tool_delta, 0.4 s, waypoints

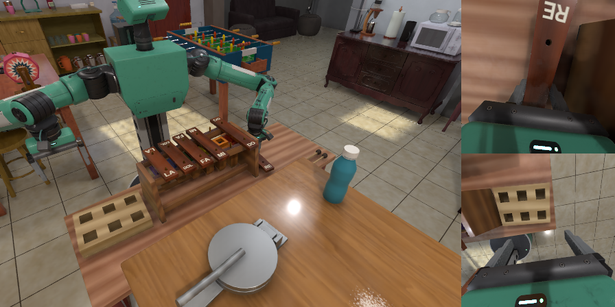R -499 520 575, 0 100 0, -78 0 -62, 110. L 127 765 981, 0 100 0, -85 1 -52, 48. Base. Camera 800, 1 62 79, 100 -2 0

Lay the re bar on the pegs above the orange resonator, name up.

R500500500500500500501 L500507335500500500490 B500500500
